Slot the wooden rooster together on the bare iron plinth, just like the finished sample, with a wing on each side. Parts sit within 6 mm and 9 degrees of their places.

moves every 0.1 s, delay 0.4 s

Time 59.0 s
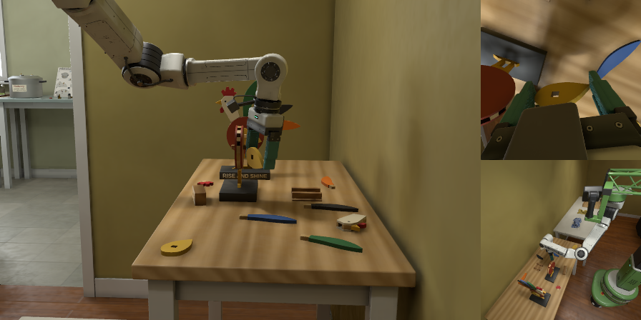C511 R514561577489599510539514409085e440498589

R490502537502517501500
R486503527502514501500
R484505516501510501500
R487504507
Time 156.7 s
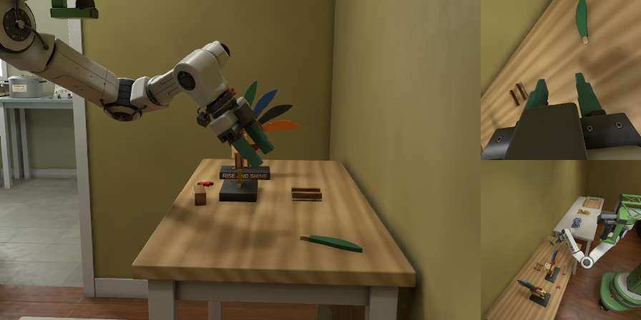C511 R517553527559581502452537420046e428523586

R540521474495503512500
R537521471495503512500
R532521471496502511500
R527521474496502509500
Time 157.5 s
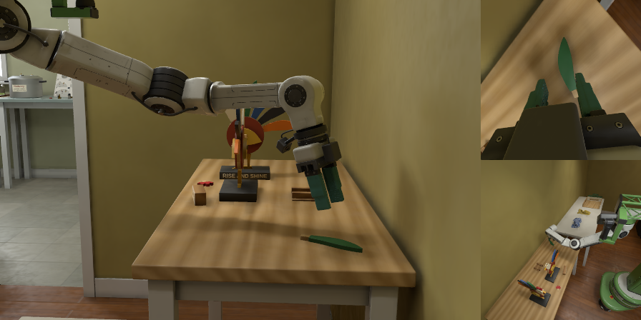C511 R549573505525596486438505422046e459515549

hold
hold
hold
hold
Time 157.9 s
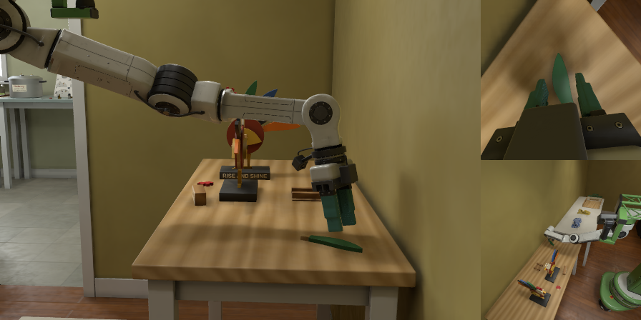C511 R551581502519597483437499422046e462515538

hold
R500500501
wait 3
R500508501500501500500
R501517501
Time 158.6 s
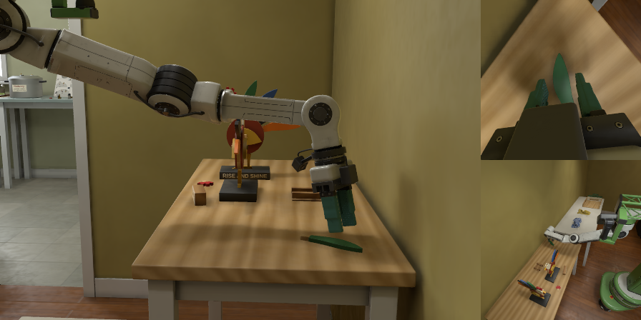C511 R552581502520597484437500422046e462515538

R501519500
R500514500
R500509500
R500506500
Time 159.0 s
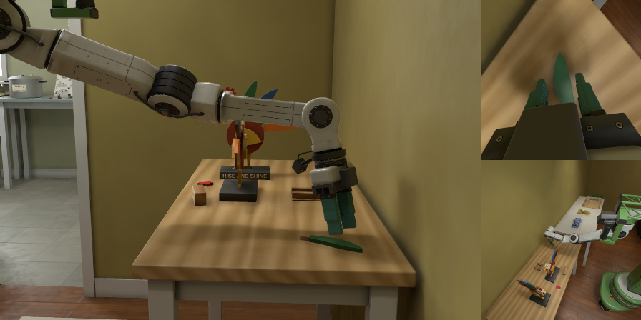C511 R552585502519597483436500423046e462515536

hold
hold
hold
hold
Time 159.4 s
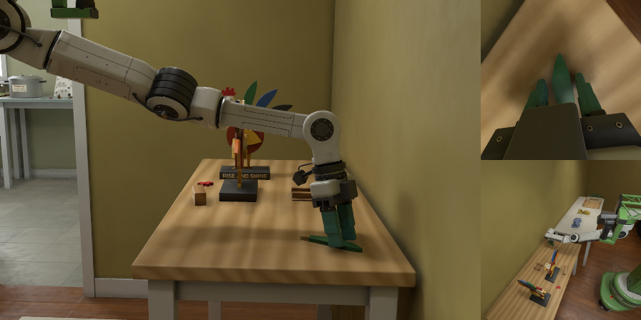C511 R552589502519597483436500423046e462516534

R499500500500500500460
R499499500500500500460
R500499500500500500460
R500499501500500500460
R500500500500500500467
R500500500
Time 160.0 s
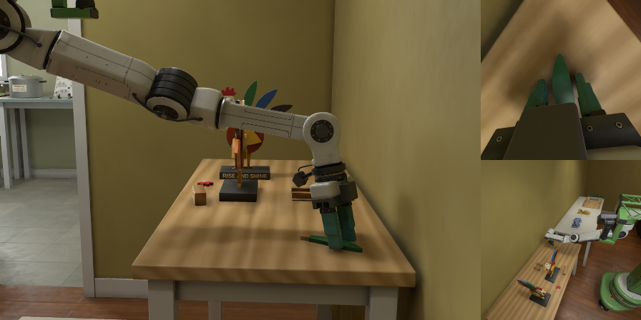C511 R552590502519597483436500423046e462517534

R500499500
R500494500
R500488500
R500483500
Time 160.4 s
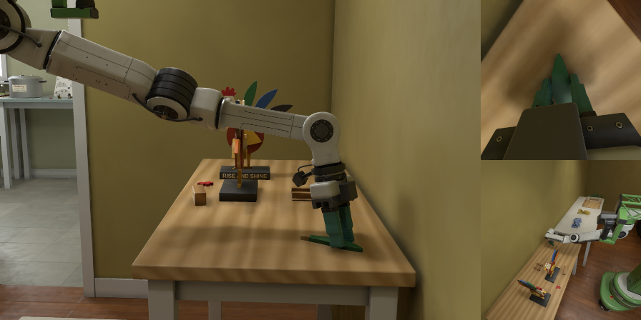C511 R552590502519597483436500423030e462516534

R499481500
R500487500
hold
hold
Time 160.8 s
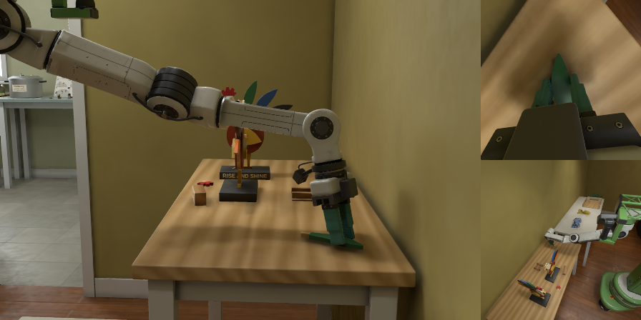C511 R552586502520597483436500423030e462516536

hold
R496487501
R492475503
R482466508e490500535
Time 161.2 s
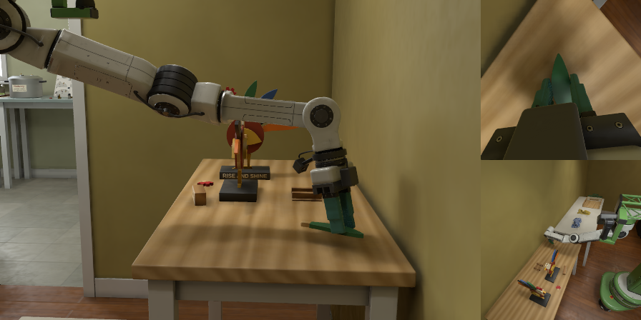C511 R552582502519597483436500423030e462515537

R472463511
R465462514500500500500
R462465514499500499500
R461468516498499494500
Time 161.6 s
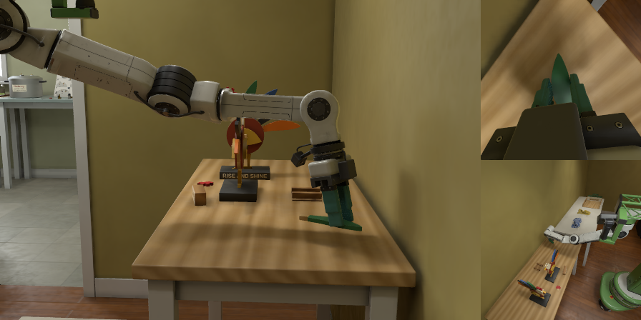C511 R550575503520597484436500423030e460515546

R462470517497499489500
R463471519497498485500e460518542
R465472521497498483500
R467472523496498482500
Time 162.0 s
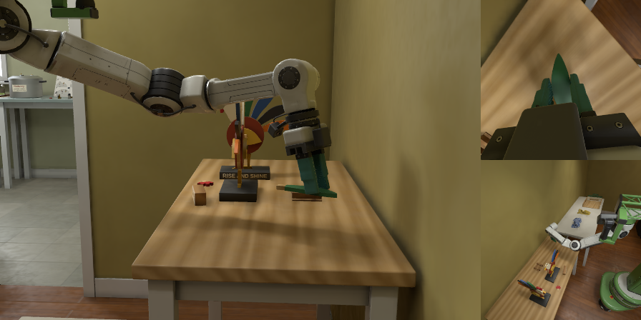C511 R535560509523596483437501423030e450519564

R468473525496498482500
R469473529496498482500
R470474532497498482500
R473476534497498482500
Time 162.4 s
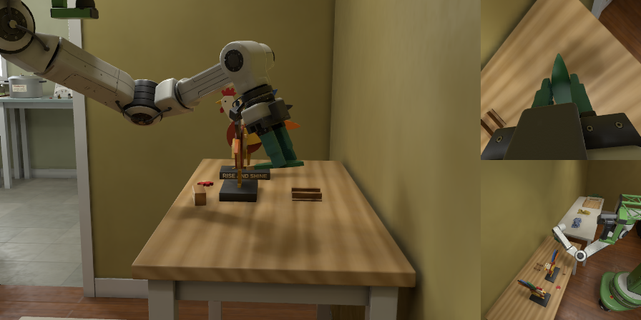C511 R520548518545587480441513420030e431528580

R474477536496498482500e440523506
R476478539496497482500
R477480541497497482500
R479484542497498482500
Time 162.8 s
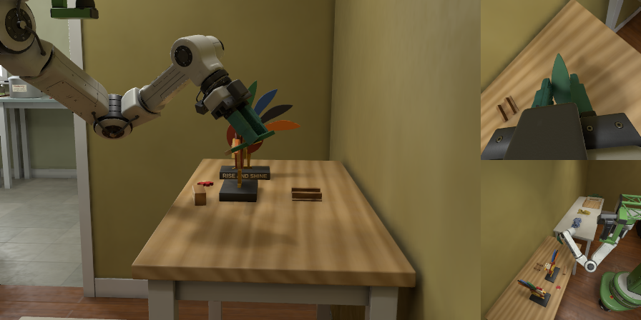C511 R506536530567571478448524418030e407538588

R480486544496498482500
R481490546496498482500
R483494548497498482500e461523465
R485499549497497482500e472522462
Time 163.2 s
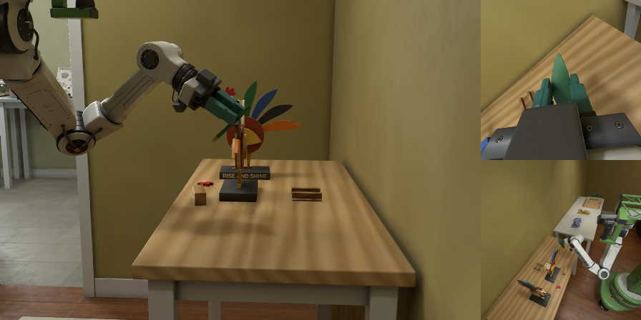C511 R496527547584549478459532415030e382550584

R487503549497497482500
R490508548497497481500
R493512547497498481500
R499515546497498482500
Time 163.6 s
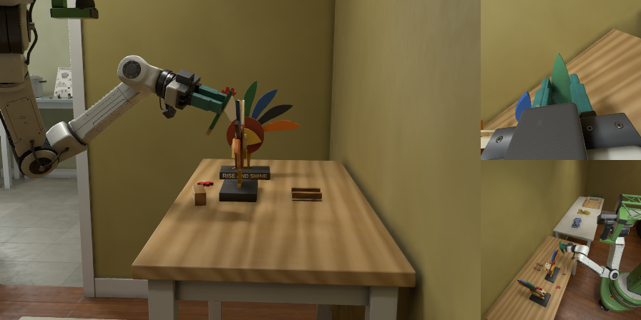C511 R488524567595524479471537412030e365560569

R504515544497497483500
R511512533497497486500
R516508520498498490500
R515503509
